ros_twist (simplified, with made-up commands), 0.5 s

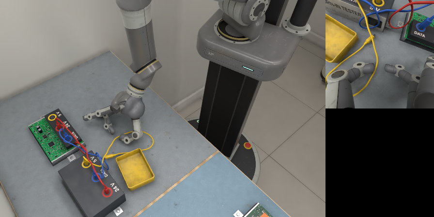R 459 -221 858, 57 -10 -82, -3 -99 10, 23, tips 0 -24 157, 30 123 158, 0 22 160, -30 122 160. Camera 848 218 1701, -54 -34 -77, -54 84 1

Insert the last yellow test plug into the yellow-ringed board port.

twist: {linear: {x: -0.082, y: -0.111, z: 0.001}, angular: {x: -0.01, y: -0.01, z: 0.19}}
gripper: {position: 0.023}
thumb: {thumb_x: 0.000, thumb_y: 0.000, thumb_z: 0.000}
index: {index_x: 0.000, index_y: 0.000, index_z: 0.000}
middle: {middle_x: 0.000, middle_y: 0.000, middle_z: 0.000}
ring: {ring_x: 0.000, ring_y: 0.003, ring_z: -0.005}
